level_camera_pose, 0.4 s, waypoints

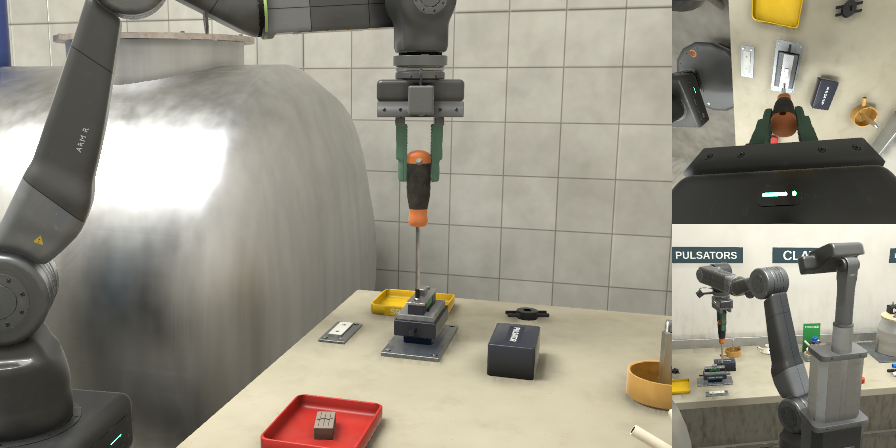R 110 121 1047, 0 100 -1, 100 0 -6, 31. Camera 367, 0 18 98, 100 0 0
R527530512500600499600500494031

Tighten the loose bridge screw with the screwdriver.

R528529511501600499594500534016
